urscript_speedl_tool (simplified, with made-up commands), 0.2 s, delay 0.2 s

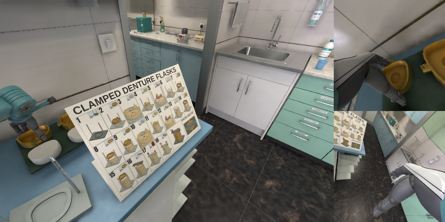R 472 106 84, 0 100 0, 2 0 100, 96, tips 15 -12 123, 21 106 124, 4 106 125. L -535 430 406, 0 100 0, 95 0 -32, 96, tips 15 12 123, 23 -106 124, 6 -106 125. Base. Head 2 37. Camera 469, 0 61 80, 100 0 0

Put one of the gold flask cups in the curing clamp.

right: speedl(in_tool([0.000, 0.000, 0.000, 0.00, 0.00, 0.00]), a=5)
right: rq_move(0)
right: set_thumb([0.000, 0.000, 0.000])
right: set_index([0.000, 0.000, 0.000])
right: set_middle([0.000, 0.000, 0.000])
left: speedl(in_tool([0.000, 0.000, 0.000, 0.00, 0.00, 0.00]), a=5)
left: rq_move(6)
left: set_thumb([0.000, -0.020, 0.005])
left: set_index([0.006, 0.040, 0.005])
left: set_middle([0.000, 0.025, 0.000])
set_base([0.000, 0.000, 0.00])
set_head([0.00, 0.00])
